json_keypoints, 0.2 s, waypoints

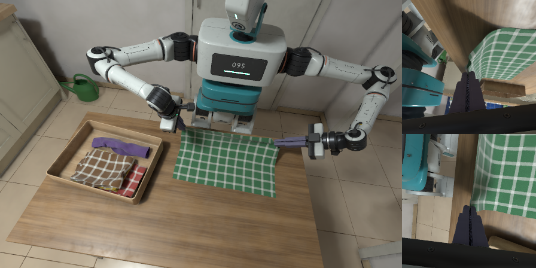R 303 -190 119, -35 19 -92, 93 -3 -36, 2. L 310 217 114, -19 -80 -57, 96 -4 -27, 3. Base. Camera 829 -77 800, -59 -3 -80, -14 99 6
{"right": {"points": [344.9, -212.3, 229.5, 292.5, -189.5, 123.4, 312.9, -190.2, 115.5]}, "left": {"points": [333.4, 312.6, 182.5, 321.1, 216.3, 111.1, 299.4, 217.2, 117.1]}, "base": [0.0, 0.0, 0.000]}

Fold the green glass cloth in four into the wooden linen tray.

{"right": {"points": [375.3, -215.2, 237.7, 325.5, -193.0, 130.4, 344.3, -193.6, 123.4]}, "left": {"points": [366.5, 316.9, 178.8, 353.6, 218.4, 110.8, 334.3, 219.3, 116.1]}, "base": [-0.2, 0.0, 0.000]}
